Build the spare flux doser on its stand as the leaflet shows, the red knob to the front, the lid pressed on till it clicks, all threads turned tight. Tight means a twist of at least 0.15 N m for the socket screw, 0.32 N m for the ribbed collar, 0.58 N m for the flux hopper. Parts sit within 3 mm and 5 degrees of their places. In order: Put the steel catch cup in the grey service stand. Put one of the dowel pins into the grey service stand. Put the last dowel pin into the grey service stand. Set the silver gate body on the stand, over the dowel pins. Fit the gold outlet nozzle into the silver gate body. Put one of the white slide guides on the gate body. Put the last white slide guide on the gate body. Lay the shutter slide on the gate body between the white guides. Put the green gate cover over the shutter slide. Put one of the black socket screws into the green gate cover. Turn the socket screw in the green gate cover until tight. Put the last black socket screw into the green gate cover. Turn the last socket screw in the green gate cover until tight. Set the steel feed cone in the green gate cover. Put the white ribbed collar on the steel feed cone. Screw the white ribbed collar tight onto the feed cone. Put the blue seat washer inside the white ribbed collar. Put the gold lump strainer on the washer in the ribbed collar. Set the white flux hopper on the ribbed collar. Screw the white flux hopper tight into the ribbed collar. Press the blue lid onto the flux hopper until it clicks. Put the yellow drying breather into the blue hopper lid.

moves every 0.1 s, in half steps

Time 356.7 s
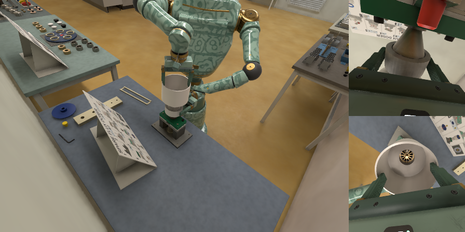C547 R511617407499600500400499501104e471551467 L509653406429501429571501429091e607610437

R501500502500618500500e504498499
R499500503500616500500e500500500
R499500503500616500500e494504502
R499500503500608500500
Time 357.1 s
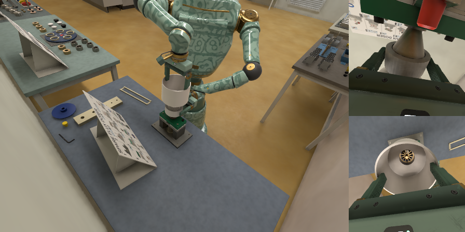C547 R511617407499600500435499576104e471551467 L509653406429501430570501429091e607610437

R501500502500592500500
R501500502500554500500 L501498502
R501500502500520500500
hold
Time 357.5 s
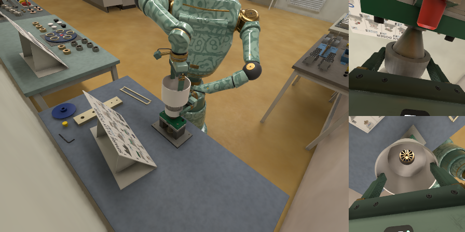C547 R510617407499600500473499596104e472549467 L509653406429501430570501429091e607610438

hold
R501500502500498500490
R501500502500500500490
hold
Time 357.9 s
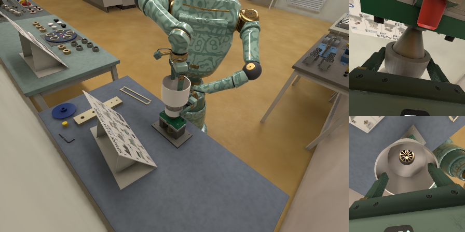C547 R511618407499600500473499596094e472549467 L509653406429501429571501429091e607610438

hold
R500498500500492500500
R500498500500460500500
R501498502500426500497
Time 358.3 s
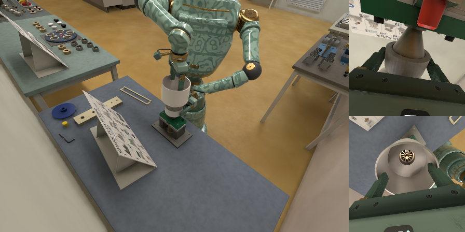C547 R510617407499600500468499595094e472550467 L509653406429501429571501429091e607610438

R501498502500402500500
R501500502500392500500
R501500502500390500500
R501498502498386501500
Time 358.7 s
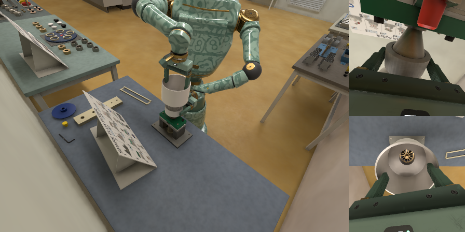C547 R511617407500600500410499543091e469556466 L509653406429501429571501429091e607610438

R501498502498386501500
R501500502501388502500
R501500502501388502500
R501500502500388500500
